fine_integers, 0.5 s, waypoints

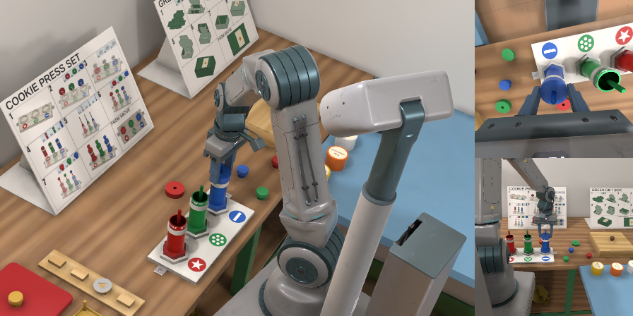R 396 -151 126, 0 0 -100, -4 100 0, 48. Base. Camera -344 1019 1367, 39 -65 -65, -78 -61 13
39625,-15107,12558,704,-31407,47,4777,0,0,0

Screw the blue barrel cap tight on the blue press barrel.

39625,-15108,12261,-490,-31412,39,5776,3,0,-2
